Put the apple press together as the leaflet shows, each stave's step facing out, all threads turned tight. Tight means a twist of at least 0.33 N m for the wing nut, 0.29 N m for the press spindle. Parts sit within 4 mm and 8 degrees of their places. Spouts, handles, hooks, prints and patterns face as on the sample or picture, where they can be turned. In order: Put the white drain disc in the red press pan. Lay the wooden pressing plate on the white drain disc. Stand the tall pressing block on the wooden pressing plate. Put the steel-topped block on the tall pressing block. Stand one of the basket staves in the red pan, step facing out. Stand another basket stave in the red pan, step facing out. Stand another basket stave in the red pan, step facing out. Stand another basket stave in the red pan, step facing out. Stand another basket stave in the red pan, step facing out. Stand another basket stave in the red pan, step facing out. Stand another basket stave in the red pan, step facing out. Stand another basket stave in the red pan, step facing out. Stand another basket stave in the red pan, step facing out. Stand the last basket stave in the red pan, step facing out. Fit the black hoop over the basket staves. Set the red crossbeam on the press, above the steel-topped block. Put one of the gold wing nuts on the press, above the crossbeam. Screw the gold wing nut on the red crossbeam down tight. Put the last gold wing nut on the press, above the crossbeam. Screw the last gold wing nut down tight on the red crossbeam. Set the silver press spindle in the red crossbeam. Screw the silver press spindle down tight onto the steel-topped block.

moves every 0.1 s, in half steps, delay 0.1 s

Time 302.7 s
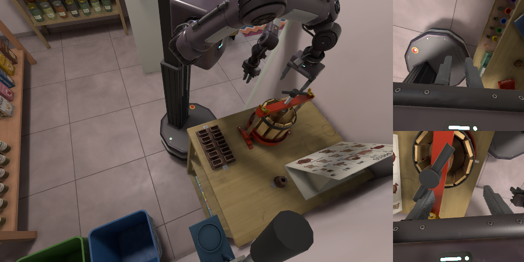C561 R608633380500600500434500575083e536543357 L594709461500600500552500415022e616603521

R461500451499490498500e472504464
R450500456499490498500e467512452
R444500472500490500500e466512455
R449502488500490500500e473506470
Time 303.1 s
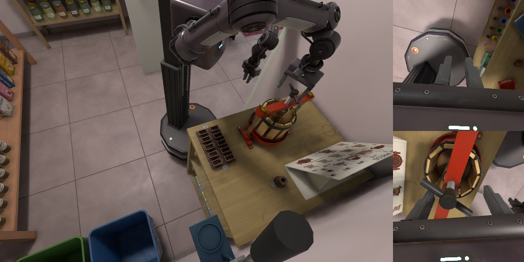C561 R602633370501600500428500569083e529543349 L594709461500600500552500415022e616603522

R497500495
R544498495
R558498505
R545498514498500501460
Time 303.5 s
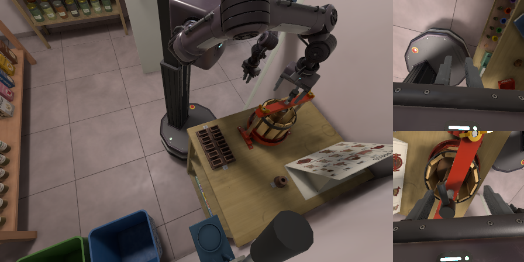C561 R601633367501600500425500566083e528544347 L594709461500600500552500415022e616602521

R521498510500500500460
R502500503500500500460
R494500499
hold
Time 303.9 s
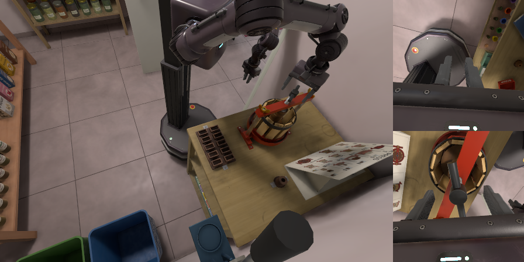C561 R607633370500600500425500566083e534545351 L594709461500600500553500415022e616602522

R499500498502500499460
R498500501500500500460
R497498499500500500460
R496498500500500500472
